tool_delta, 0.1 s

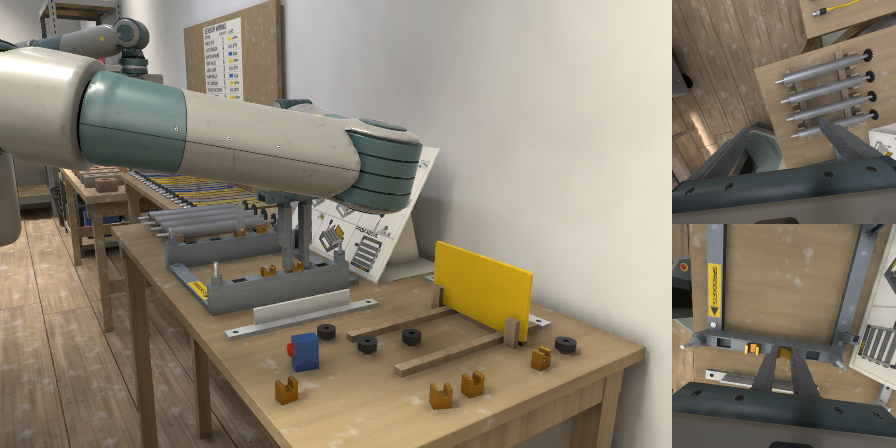R -73 306 942, 0 100 0, 85 0 53, 23. L -498 125 1360, 0 100 0, 91 0 41, 128. Base. Camera 375, 0 24 97, 100 -1 0

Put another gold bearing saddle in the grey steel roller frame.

R499500503500500500488 L500500500500500500500 B500500500
